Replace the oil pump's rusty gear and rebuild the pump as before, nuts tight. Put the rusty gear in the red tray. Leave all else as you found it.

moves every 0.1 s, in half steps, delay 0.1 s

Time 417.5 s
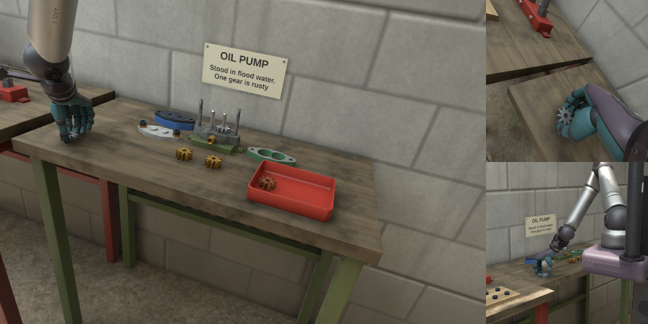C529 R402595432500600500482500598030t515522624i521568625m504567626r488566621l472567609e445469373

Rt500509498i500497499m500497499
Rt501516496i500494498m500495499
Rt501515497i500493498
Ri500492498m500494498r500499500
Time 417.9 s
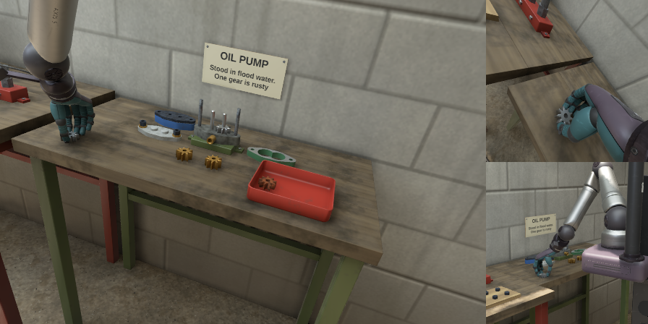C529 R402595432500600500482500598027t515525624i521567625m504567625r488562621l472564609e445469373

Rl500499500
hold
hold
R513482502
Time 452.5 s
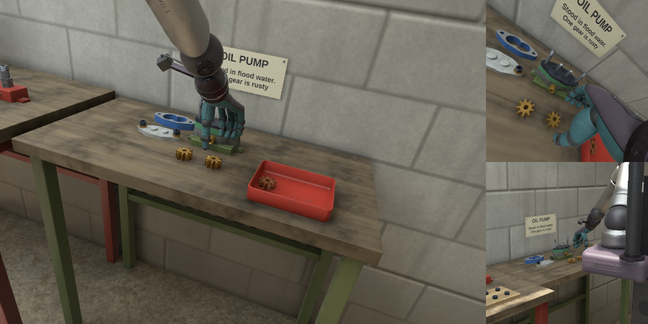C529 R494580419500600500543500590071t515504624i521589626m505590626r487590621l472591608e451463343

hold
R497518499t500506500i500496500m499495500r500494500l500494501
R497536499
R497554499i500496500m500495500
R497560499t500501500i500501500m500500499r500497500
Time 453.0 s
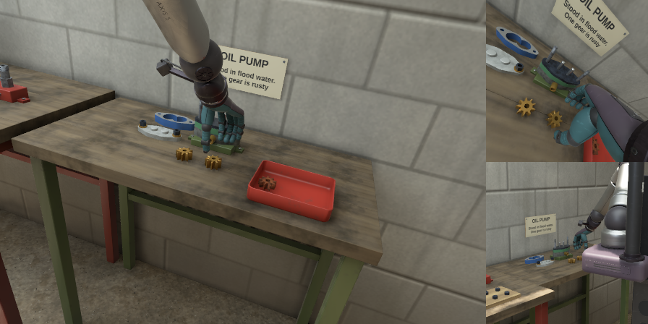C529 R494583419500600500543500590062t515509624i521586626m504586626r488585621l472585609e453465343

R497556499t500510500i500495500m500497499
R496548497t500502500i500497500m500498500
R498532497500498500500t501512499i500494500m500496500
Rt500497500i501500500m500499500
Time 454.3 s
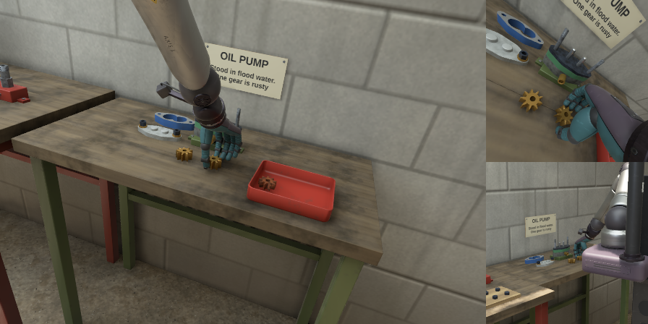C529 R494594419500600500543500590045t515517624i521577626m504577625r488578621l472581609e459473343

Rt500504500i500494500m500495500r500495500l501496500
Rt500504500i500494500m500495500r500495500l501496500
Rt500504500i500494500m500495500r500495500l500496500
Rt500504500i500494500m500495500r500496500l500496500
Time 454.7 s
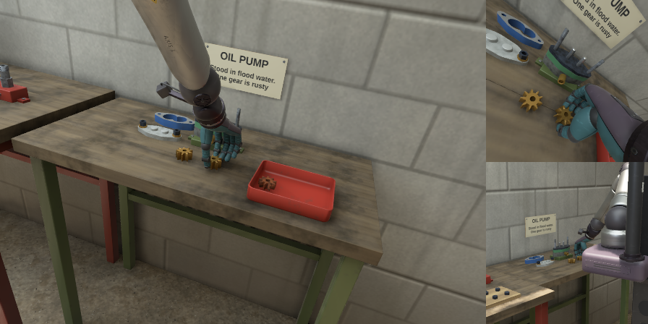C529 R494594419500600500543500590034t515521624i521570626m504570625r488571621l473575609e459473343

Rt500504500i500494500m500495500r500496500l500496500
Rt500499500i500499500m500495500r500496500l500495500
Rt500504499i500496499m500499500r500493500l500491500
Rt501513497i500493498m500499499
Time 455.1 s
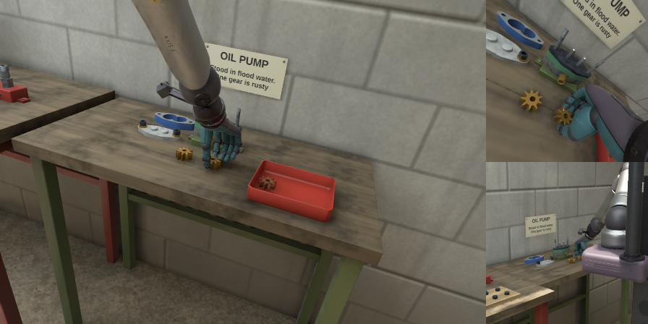C529 R494593419500600500543500590030t515522625i521567626m504566626r488566621l472570609e459473343

Rt501521495i500490497m500498499
Rt501516496i500492497
Rt501516496i500490497m500495498r500499500l500498500
Ri499489497
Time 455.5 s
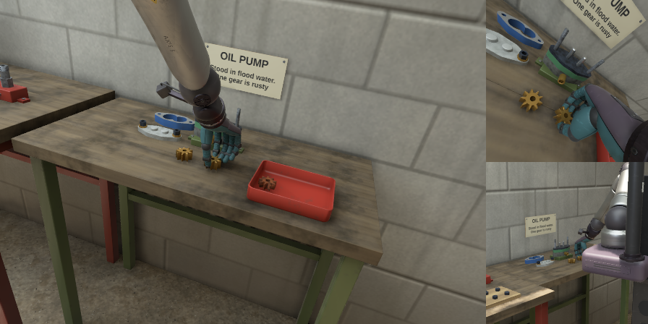C529 R494594419500600500543500590026t515525624i521566625m504567625r488561621l472563609e459473343

hold
Rt502516496
hold
R497494499t502517496i500488497
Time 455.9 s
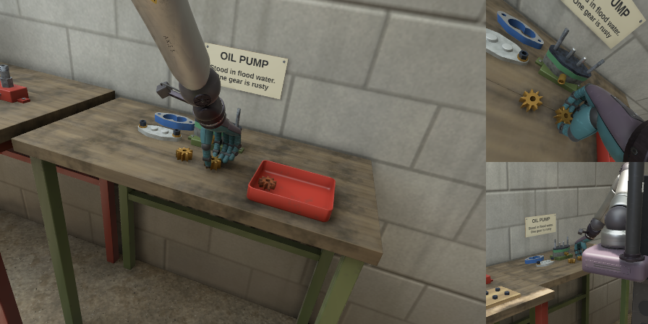C529 R494594419500600500543500590026t515525624i520566625m504567625r488560621l472562609e459473343

R497474499m500495498
R497450499t501518495
R499414498m500494498
R499386498t502519494
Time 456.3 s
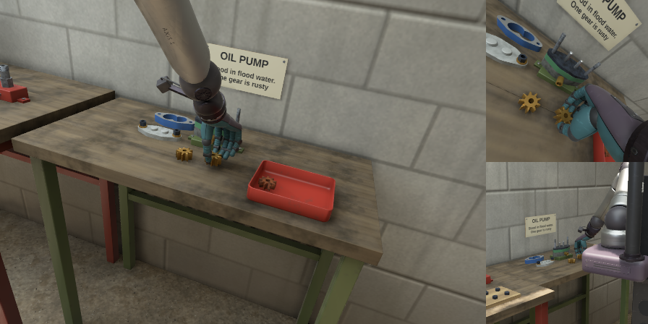C529 R494589419500600500543500590026t515525624i521566626m504567625r488560621l472562609e457471343

R498366501t502520494i500487496
R499362507
R501378534i500486496
R505402566e445462554
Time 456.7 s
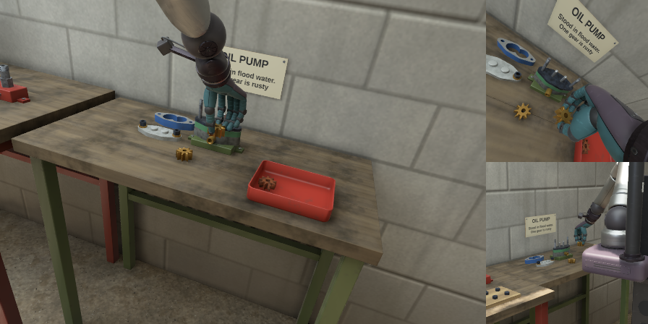C529 R494569419500600500543500590026t515526624i521566626m504567625r488560621l472562609e447459342

R508438601e468490582
R511468622e487514599
R513494626e502534602
R512514615e509544594
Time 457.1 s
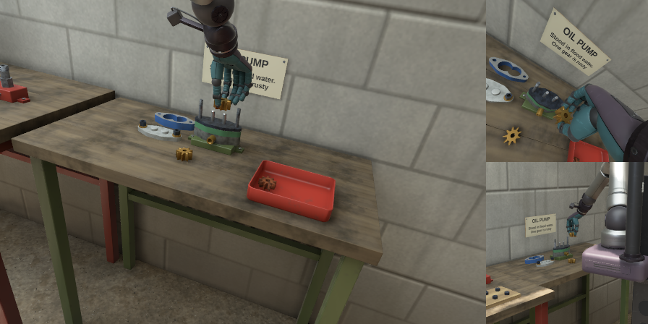C529 R496560435500600500543500590026t515526624i521566626m504567625r488560621l472562609e441455353

R507530583e514544570
R502540545e517536543
R500534516e513524520
Re509512509
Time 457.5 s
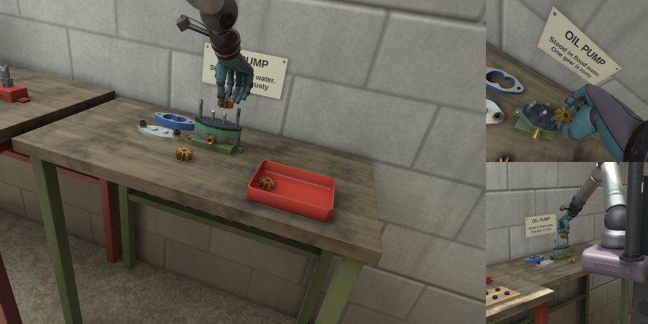C529 R498565448499600500543501590026t515526624i521566626m504567625r488560621l472562609e443462365

hold
hold
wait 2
R500504500
R500512500503500501500
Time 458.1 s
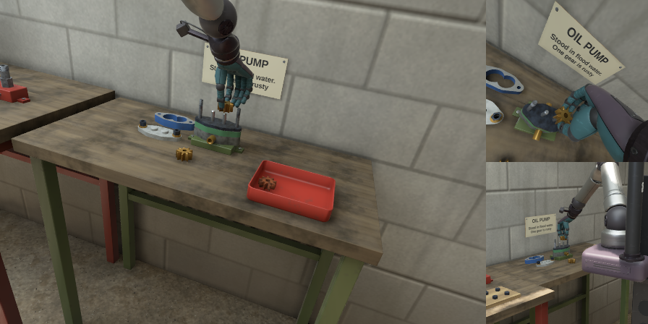C529 R498567448500600500543500590026t515526624i521566626m504567625r488560621l472562609e444463366

R501520502
R500524500
R499528498
R499530498
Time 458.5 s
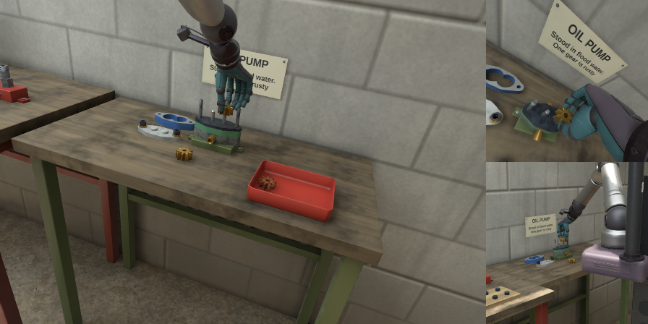C529 R498569449499600501543499590026t515526624i521566626m504567625r488560621l472562609e446465366

R499532498
R499532498
R499522498
hold
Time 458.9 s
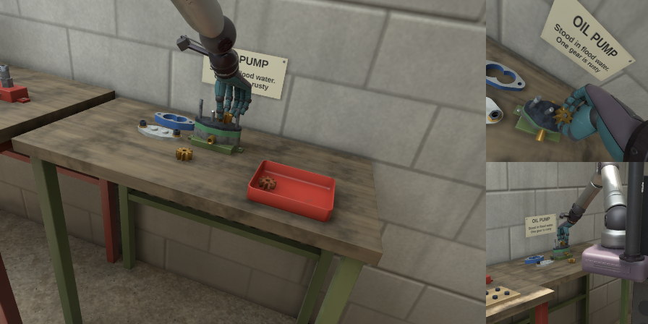C529 R498575449499600501543499590026t515526624i521566626m504567625r488560621l472562609e448468367

hold
hold
R499500498t501515496i499490497m500495498
R499502498t500505499i500497499m500498499
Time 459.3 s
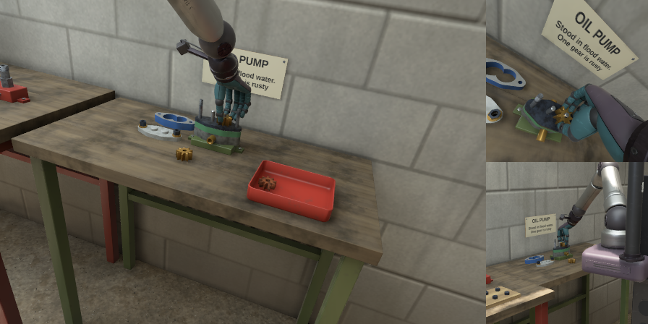C529 R498576449499600501543499590026t515526624i521566626m504567625r488560621l472562609e449469367

R499500498t500499500i500501500m500501500r500501500l500501500
R499496498t500497500i500503500m500504500r500504500l500504500
R499478498t500496500i500505500m500505500r500506500l500506500
R496454497500498500500t500485500i500518499m500516500r500521500l501519500
R491424491500494500500t500484499m500513500
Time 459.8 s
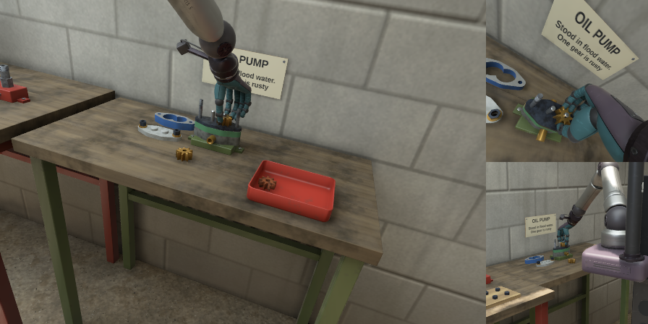C529 R498576449499600501543499590033t516522624i521569626m504570625r488564621l472565609e448468367

R483408482500488500500t500491500i500510500m500509500l500515499
R471424468500476500500t500499500i500501500m500502500
R457452455499464498500
R449480446500456500500
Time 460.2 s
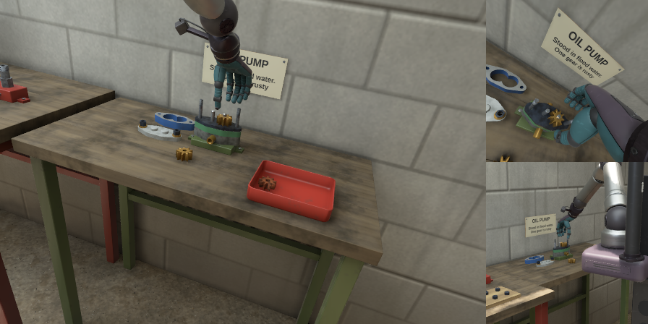C529 R496564447500600501537499593059t515509624i521584625m504583625r488582621l472584609e445462362

R445490443500454500500
R444496442500452500500
R444498442500452500500
R444498442500452500500
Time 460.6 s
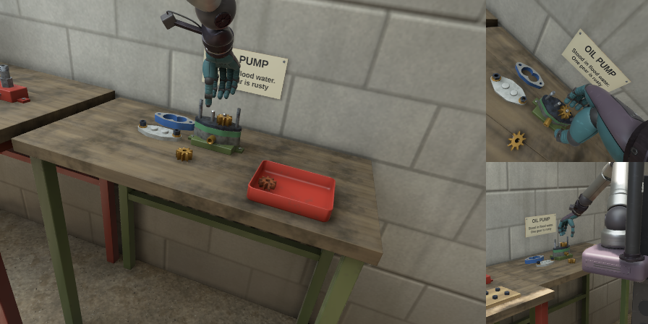C529 R488561438500600500514500599057t515511624i521583625m504583625r488583621l472585609e447460349

R444502442500454500500
R448522444500456500500
R455546452500460500500
R467572466498472501500
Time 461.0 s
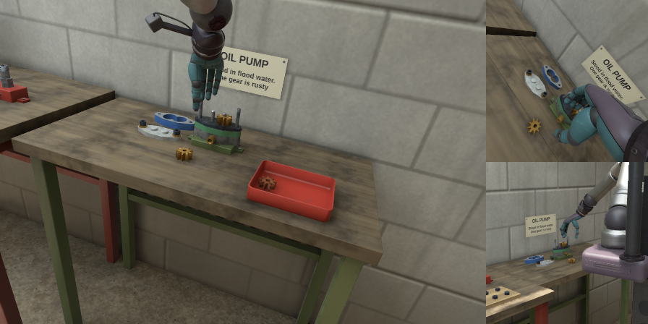C529 R480562429500600500488500599057t515511624i521583625m504583625r488583621l472585609e449461339

R480584481
R491580491
R495566496500498500500
R496542497
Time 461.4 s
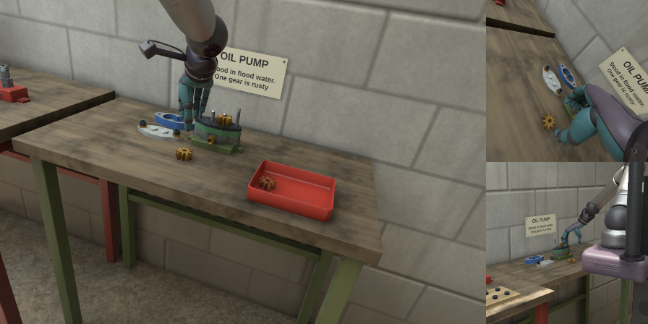C529 R476574425500600500476500597057t515511624i521583625m504583625r488583621l472585609e455468337

hold
hold
hold
hold
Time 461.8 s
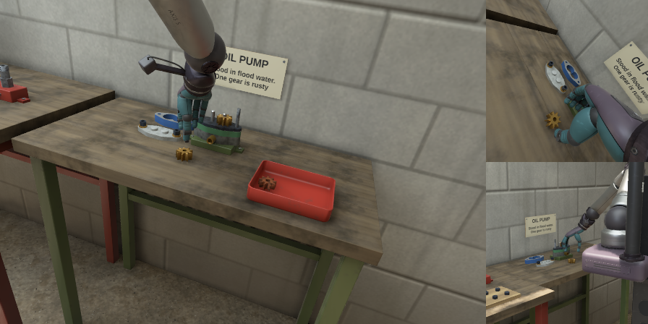C529 R475580425500600500475500597057t515511624i521583625m504583625r488583621l472585609e458471338

R499518498500498500500
R499536498500496500500
R499554498
R499560498
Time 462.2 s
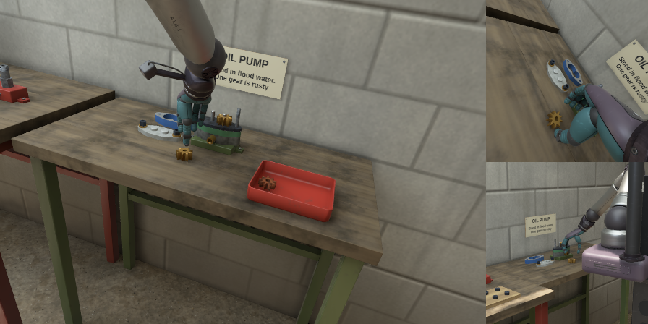C529 R475583425500600500474500597057t515511624i521583625m504583625r488583621l472585609e459473338

R499556498
R499548498
R499532498
hold
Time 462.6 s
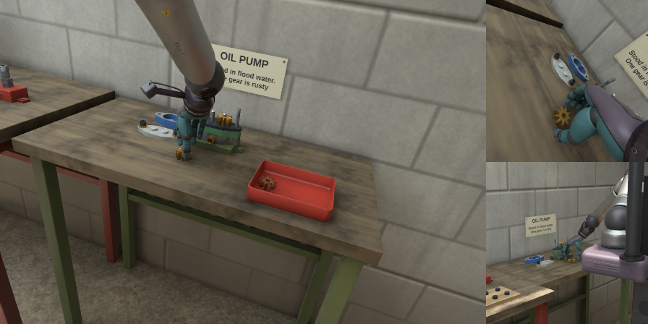C529 R476592425500600500474500596057t515511624i521583625m504583625r488583621l472585609e463479339

hold
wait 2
Rt500506500i500495500m500495500r500495500l500494500
R497498499
Rt500506500i500495500m500495500r500495500l500494500
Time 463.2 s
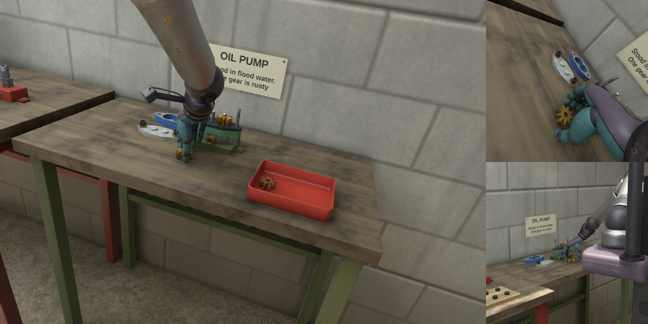C529 R476594425500600500474500596055t515512624i521582625m504582625r488582621l472583609e464481339

Rt500504500i500495500m500495500r500495500l500494500
Rt500504500i500495500m500495500r500495500l500494500
Ri500495500m500495500r500495500l500494500
Rt499504500i500495500m500495500r500495500l500494500
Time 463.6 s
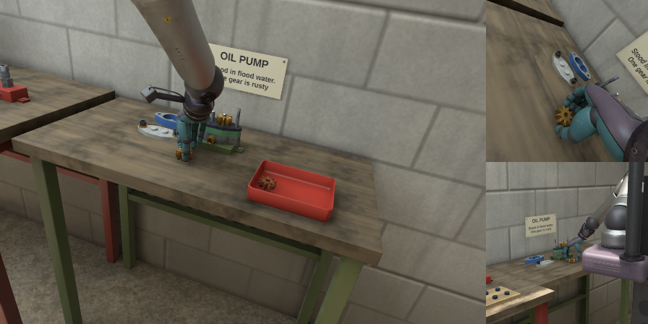C529 R476594425500600500474500596042t516518624i521575625m504575625r488575621l472575609e464481339

Rt499504500i500495500m500495500r500495500l500495500
Rt500504500i500495500m500495500r500495500l501495500
Rt500504500i500495500m500495500r500495500l501495500
Rt500504500i500495500m500495500r500495500l500495500
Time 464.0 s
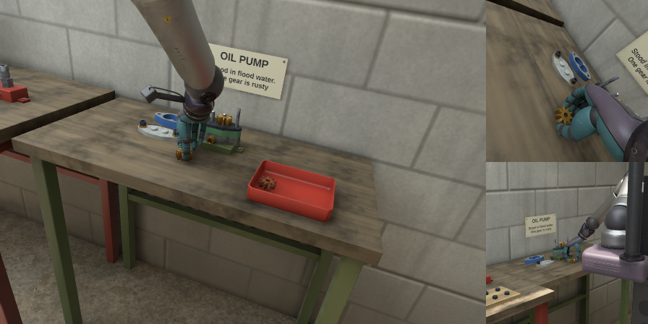C529 R476593425500600500474500596032t515522624i521569625m504569625r488569621l472568609e464481339

Ri500498500m500499500r500496500l500498500
Rt501512498i499495499m500498499
Rt502520494i499491497m500496498
Rt502522494i499490497m500495498
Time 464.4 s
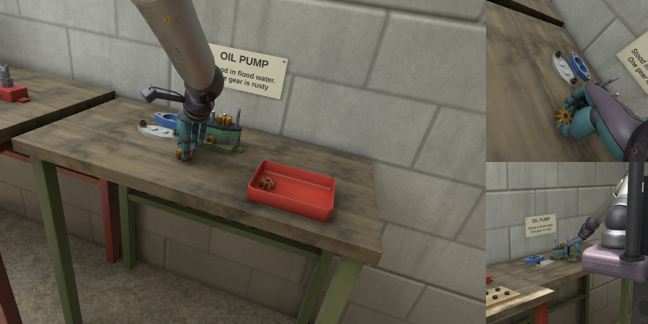C529 R476593425500600500474500596029t515523625i521567626m504567626r488563621l472564609e464481339

Rt502522493i500487496m500492497r500497500l500498500
Rt501520494i500486496
hold
hold
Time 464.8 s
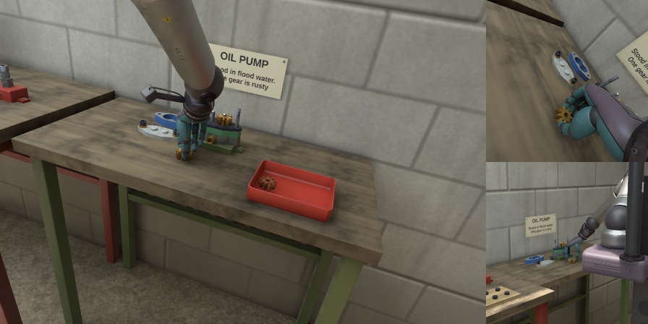C529 R476594425500600500474500596026t516527624i521567625m504567625r488561621l472563609e464481339

R499476498
R499450498
R499412498
R497386499
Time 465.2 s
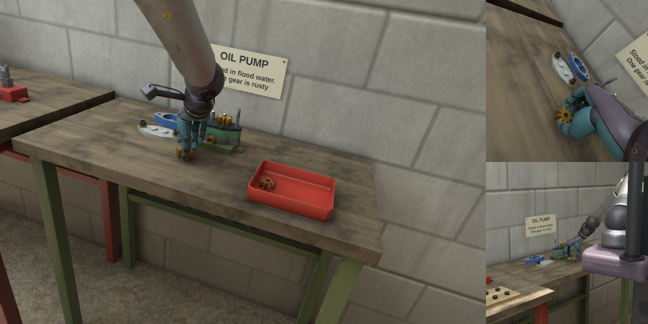C529 R476591425500600500474500596026t515526624i521567625m504567625r488560621l473562609e463479339

R496366500e441416489
R498364505e439420493
R512378530e452442513
R530402559e476474539
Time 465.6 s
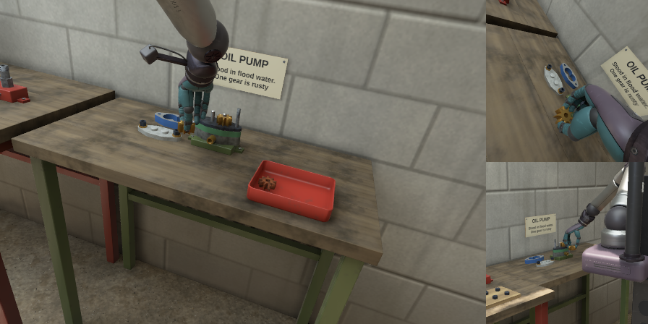C529 R476572425500600500474500596026t515526624i521567625m504567625r488560621l473562609e455467337

R545438589
R555468607
R558496612500502500500
R553514603
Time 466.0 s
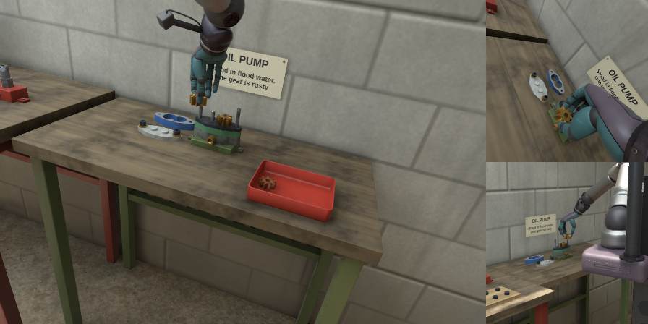C529 R482560437500600500474500596026t515526624i521567625m504567625r488560621l473562609e453465345

R537532571
R519540538
R507534512t500520494m501492498
hold
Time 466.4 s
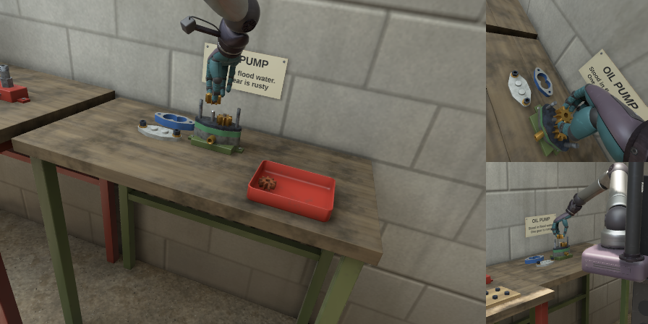C529 R490564450499600499474501597026t515526624i521567625m504567625r488560621l473562609e457475357

hold
hold
hold
R497504499502502499500
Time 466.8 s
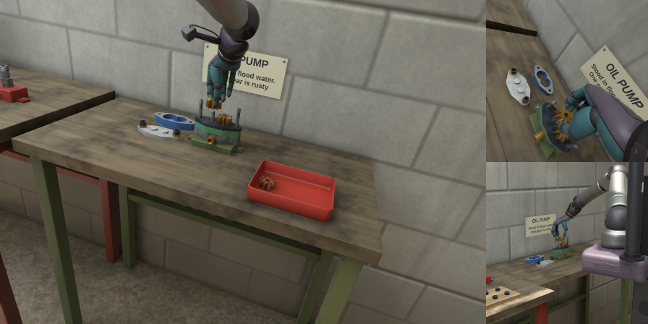C529 R490566451500600500475500597025t514527624i521567625m504567626r488560621l473562609e458476358

R496510500503504498500
R495518498
R496522497
R496528497
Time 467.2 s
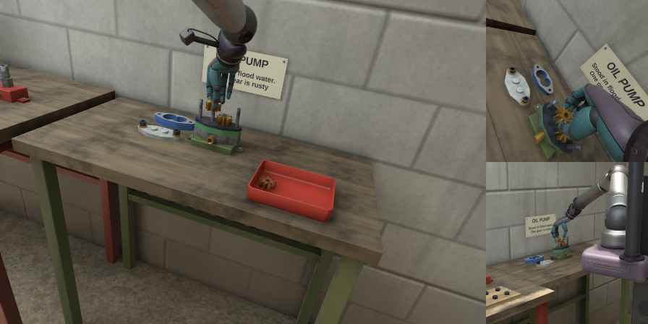C529 R490569451501600501476499597025t514527624i521567625m504567626r488560621l473562609e458477357

R499532498
R497534499
R497532499
R497522499t503520495m500491497
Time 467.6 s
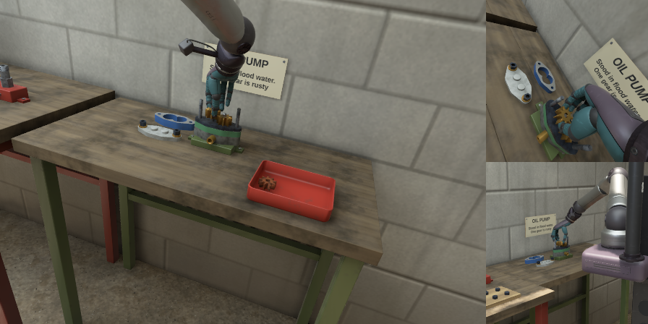C529 R490574451501600501476499597025t514527624i521567625m504567626r488560621l473562609e460479358

hold
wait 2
R498500497t502515496i500490498m500494498
R499502498t500505499i500497499m500498499
R499500498t500499500i500501500m500501500r500501500l500501500
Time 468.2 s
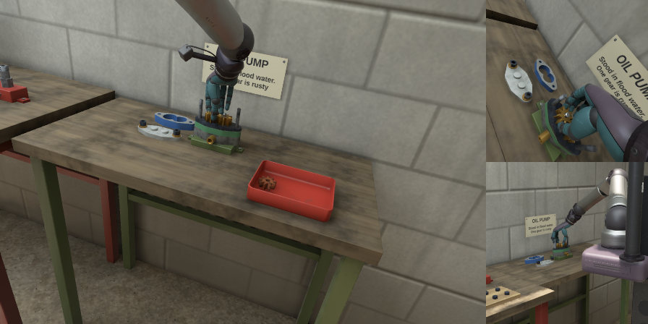C529 R490576451501600501476499597027t515525624i521567626m504567626r488560621l473562609e460481358

R497496499t500497500i500503500m500503500r500504500l500504500
R496476497t500495500i500505500m500505500r500506500l500506500
R496452500500502500500t500484499i500517499m500516499r500521500l500518501
R480428513500508500500t501477499i500521499m500520499r500520501l500525500
R461420529500518500500t501484500i500516500l500520499
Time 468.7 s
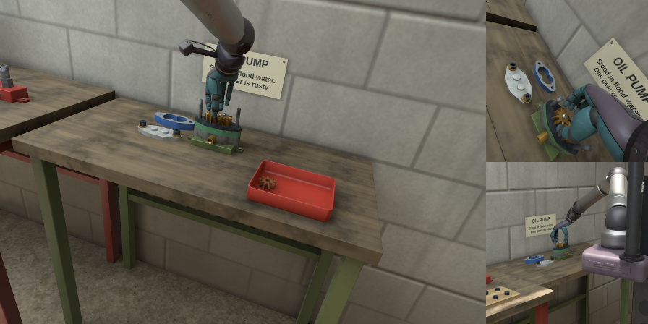C529 R490572451501600501477499597048t514515624i521578625m504578625r488574622l472576610e460479358

R433438551500530500500t500493500i500507500m500507500r500512500
R413464569500540500500l500502499
R398486580498546501500t500501500l500503499
R396496584500548500500
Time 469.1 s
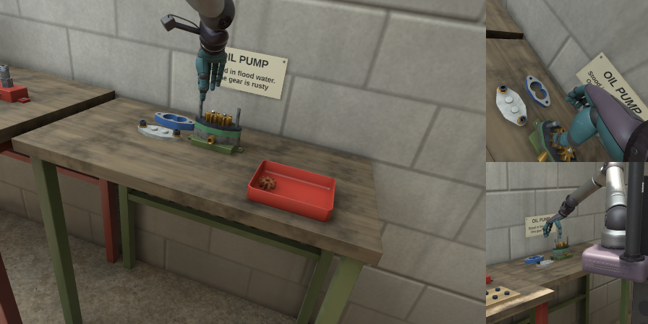C529 R479564460500600500493500600071t515504624i521590625m504589625r488589622l473588610e451469362

R397510583500548500500
R405528576500544500500
R425556558500534500500
R450576537500522500500
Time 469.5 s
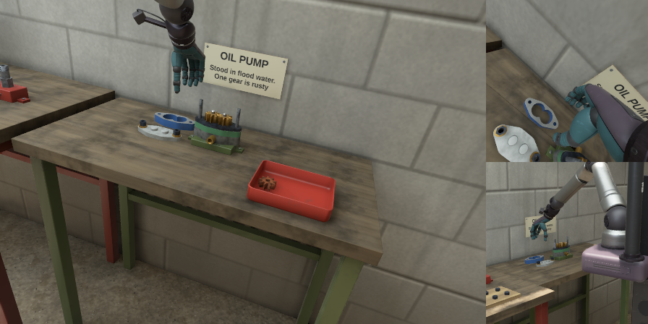C529 R464566473500600500519500598070t515504624i521590625m504589625r488590622l473591609e436463377

R473580517502512499500
R490568506
R496544500
hold
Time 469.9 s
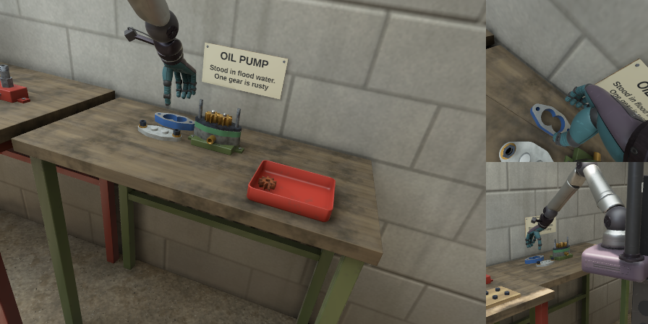C529 R459578477500600500526500597070t515504624i521590625m504589625r488590622l473591609e431467387

R499506498500500500500
R499502498
hold
hold
hold
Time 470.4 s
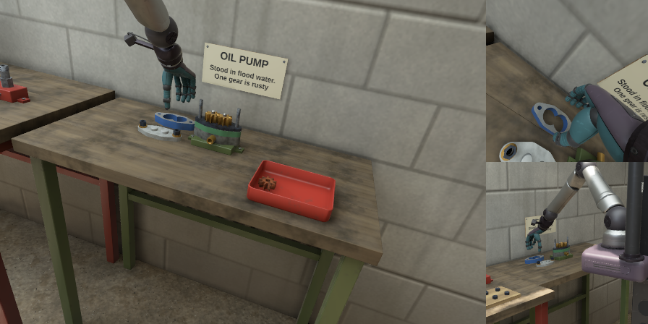C529 R459580477500600500526500597070t515504624i521590625m504589625r488590622l473591609e432469388

hold
R502498499
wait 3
R499518498
R499536498
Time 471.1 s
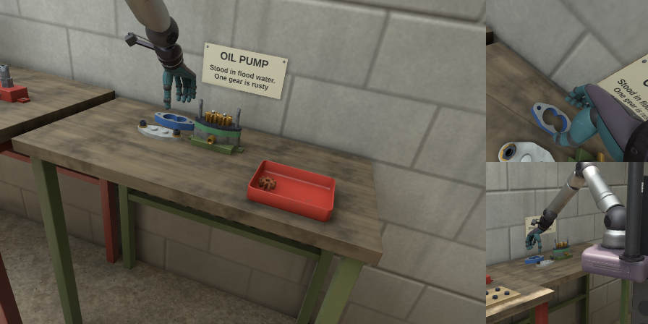C529 R459580477500600500526500597070t515504624i521590625m504589625r488590622l473591609e432469388

R499556498
R499564498
R499562498
R499552498
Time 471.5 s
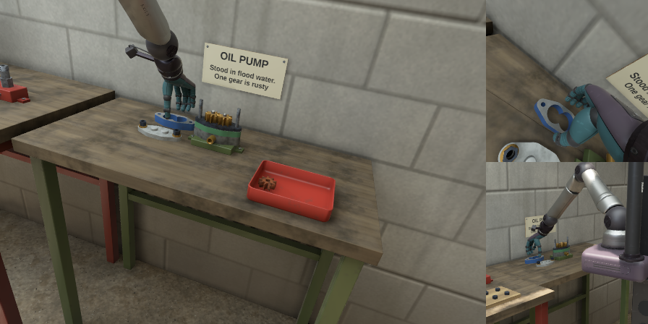C529 R459589477500600500526500597070t515504624i521590625m504589625r488590622l473591609e434473391

R499532498
R499518498
hold
hold
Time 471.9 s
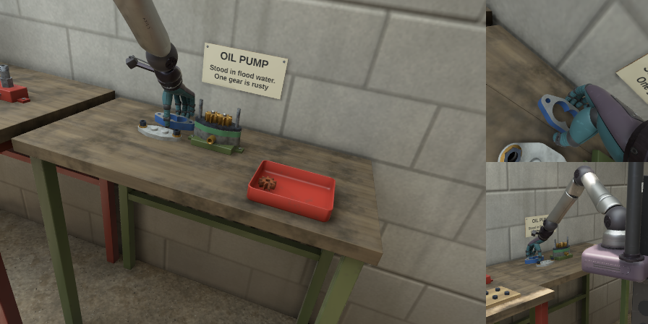C529 R459594477500600500526500597070t515504624i521590625m504589625r488590622l473591609e436478392

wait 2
Rt500506500i500494500m500495500r500496500l500495501
Rl500495501
Ri500494500m500495500r500496500l500496500
Rt500505500i500495500m500495500r500496500l499501499
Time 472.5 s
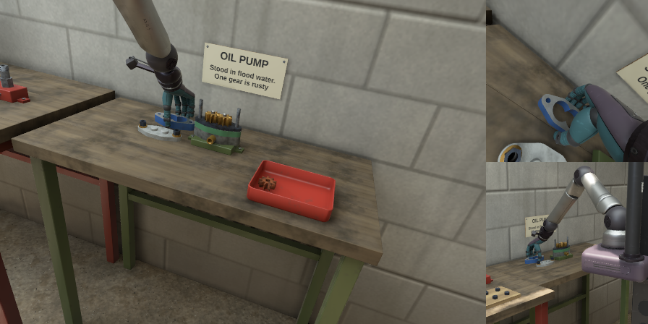C529 R459595477500600500526500597062t515508624i521585625m504586625r488587622l473585610e436478392

Rt500505500i500495500m500495500r500495500l499503498
Ri500499500m500495500r500495500l499506498
Rt500507500i500496500m500498500r500493500l499508498
Rt502527495i500486498m500493498l499506498
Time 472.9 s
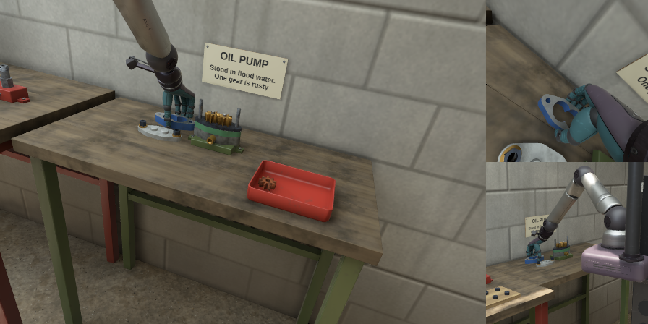C529 R460595477500600500526500597055t515512624i521582625m504582625r488582622l473583611e436478392

Rt504544487i499476496m500488497l499503499
Rt505549482i499472494m500486496r500492498l500499500
Rt504549481i499470493m500484496l500497501
Rt504549481m500483496
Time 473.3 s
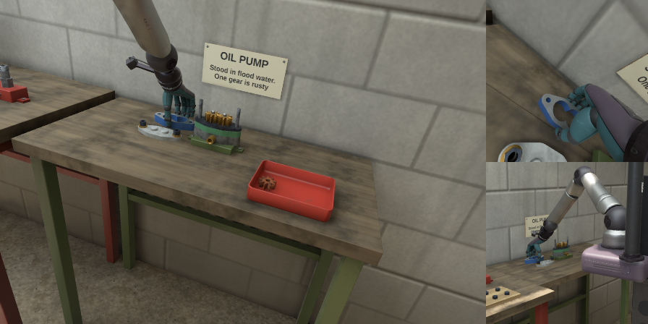C529 R459595477500600500526500597052t516515624i520582625m504581625r487579622l472588609e436478392

hold
hold
hold
R499478498
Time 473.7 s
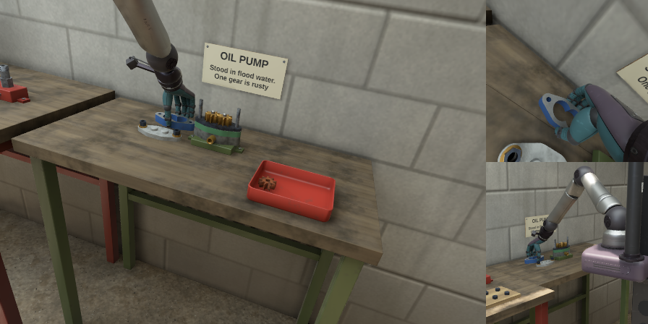C529 R460595477500600500526500597051t516515624i520582625m503581625r487579622l472585610e436478392

R499458498
R499426498
R499404498
R499386498
